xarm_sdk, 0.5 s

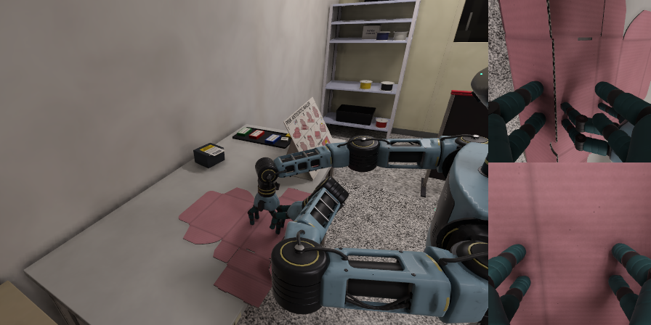R 581 5 836, 0 0 -100, -100 -6 0, 83, tips 19 -50 131, 19 49 131, -19 50 131, -19 -50 131. L 484 71 902, 58 3 -81, 81 5 58, 49, tips 19 32 131, 19 -33 131, -19 -33 131, -19 32 131. Base. Camera 201 662 1501, 51 -72 -48, -83 -56 -5
right.set_servo_cartesian([580.6, 5.2, 836.2, 179.9, 0.0, -86.5])
right.set_gripper_position(635)
right.move_thumb(18.6, -50.4, 131.1)
right.move_index(18.6, 49.1, 131.2)
right.move_middle(-18.6, 50.0, 131.1)
right.move_ring(-18.6, -50.5, 130.8)
left.set_servo_cartesian([483.8, 70.6, 901.8, 144.4, 0.1, 93.3])
left.set_gripper_position(375)
left.move_thumb(18.6, 32.2, 130.9)
left.move_index(18.6, -33.3, 131.0)
left.move_middle(-18.6, -33.4, 131.0)
left.move_ring(-18.6, 32.4, 130.8)
base.move(0.0, 0.0, 0.0)

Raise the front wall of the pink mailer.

right.set_servo_cartesian([582.7, 3.9, 824.8, 180.4, 0.0, -86.5])
right.set_gripper_position(645)
right.move_thumb(18.6, -49.4, 131.4)
right.move_index(18.6, 50.9, 132.3)
right.move_middle(-18.6, 49.5, 131.5)
right.move_ring(-18.6, -49.9, 131.3)
left.set_servo_cartesian([481.6, 83.5, 938.9, 143.4, -0.5, 88.6])
left.set_gripper_position(202)
left.move_thumb(18.6, 22.4, 129.3)
left.move_index(18.6, -18.4, 128.7)
left.move_middle(-18.6, -18.8, 128.6)
left.move_ring(-18.6, 18.7, 128.7)
